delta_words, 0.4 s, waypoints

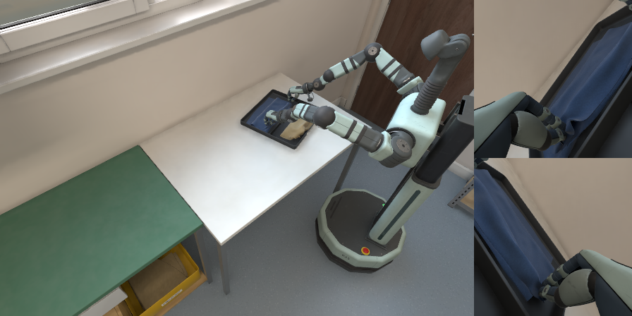R 307 1061 1367, -25 96 11, -87 -27 41, 0, tips 12 32 105, 14 43 105, 2 39 105, -10 38 103. L 172 1061 1173, -19 96 19, 69 26 -68, 0, tips 11 -31 105, 18 -38 104, 5 -42 107, -11 -38 102. Base. Camera 1875, -1 76 65, 100 1 0

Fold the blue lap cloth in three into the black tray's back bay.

R left 2 down 6 away 1 tipaway 0t503520492i502486494m501497498 L left 2 down 6 away 1 tipaway 0t504480492i498509496m500508496r500500500 B500499500
